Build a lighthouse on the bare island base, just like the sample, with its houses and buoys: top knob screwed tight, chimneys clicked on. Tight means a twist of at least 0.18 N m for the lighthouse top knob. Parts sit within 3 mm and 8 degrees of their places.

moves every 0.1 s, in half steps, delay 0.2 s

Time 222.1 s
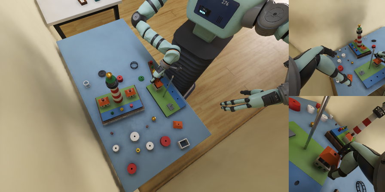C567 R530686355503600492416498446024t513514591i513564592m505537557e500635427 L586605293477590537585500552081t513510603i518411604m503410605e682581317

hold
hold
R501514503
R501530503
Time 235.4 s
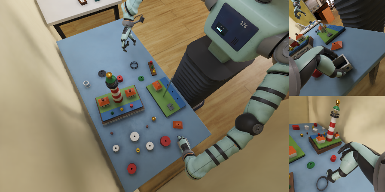C567 R488657395533590471434500425041t512503598i512576599m505536562e527599485 L569701261524597510538500408035t513485605i518438605m503438605e616631276

L502452502500498502500
R502496500 L501430512500490502500e556482462
L499422522500480500500e564474463
L496442534502472500500
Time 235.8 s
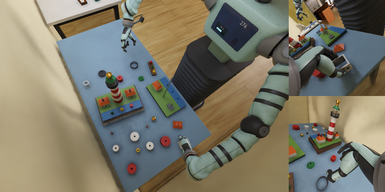C567 R488658395533590471434500425041t512503598i512576599m505536562e527599485 L568692261523597510541499409035t513486605i518438605m503438605e624629271

L494470540502464500500
L492484542502460500500
L492488542502462500500t502482496
L492488542502462502500
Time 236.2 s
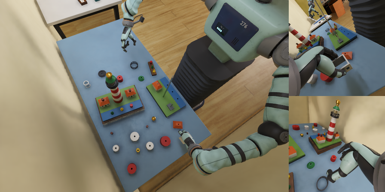C567 R488657395533590471434500425041t512503598i512576599m505536562e527599485 L567684268521597514560499420035t513486605i518438605m503438605e634627267

L492488544502460502500
L492488544502460500500
L492488542502462500500
L492488544502462502500
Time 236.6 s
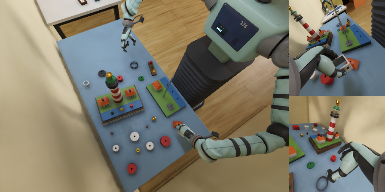C567 R488657395533590471434500425041t512503598i512576599m505536562e527599485 L564682278516597520580499441035t513485605i518438606m503438605e644627266

L492486544500462502500
L492486542500462502500
L492488542500462500500
L492488544500462500500
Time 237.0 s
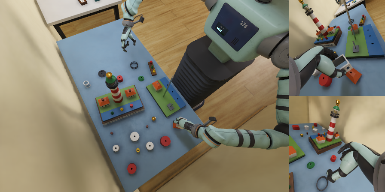C567 R488657395533590471434500425041t512503598i512576599m505536562e526599485 L561679288508597524595500470035t513485605i518438606m503438605e652626266

L492488544502462500500
L492488544502462500500
L492486544500462502500
L492486544500462502500
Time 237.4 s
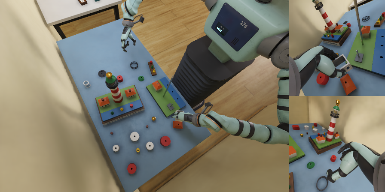C567 R488657395533590471434500425041t512503598i512576599m505536562e526599485 L559677298501597526600499499035t513485605i518438606m503438605e653628267

L492488544500462500500
L492488544500462500500
L492488544500462500500
L492488542500462500500
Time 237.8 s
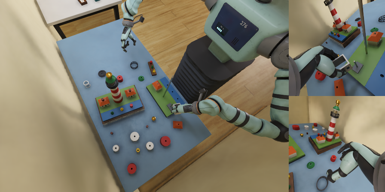C567 R488657395533590471434500425041t512503598i512576599m505536562e526599485 L557675306494597525597499524035t513485605i518438606m503438605e651634270

L492494540500464500500
L497524528500474500500
L499554516500488500500
L502564506500496500500
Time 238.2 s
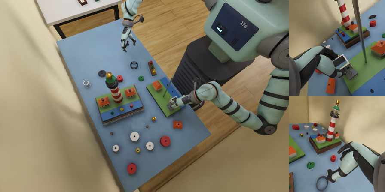C567 R487657395533590471434500425041t512503598i512576599m505536562e526599485 L554676316488597523586499551035t513485605i518438606m503438605e644647280

L504560500
L504550498
L502538500
L502520500
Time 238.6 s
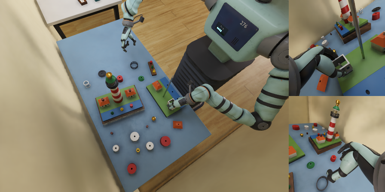C567 R488657395533590471434500425041t512503598i512576599m505536562e526599485 L554690316487597522585499552035t513485605i518438606m503438605e647651285

hold
hold
hold
hold
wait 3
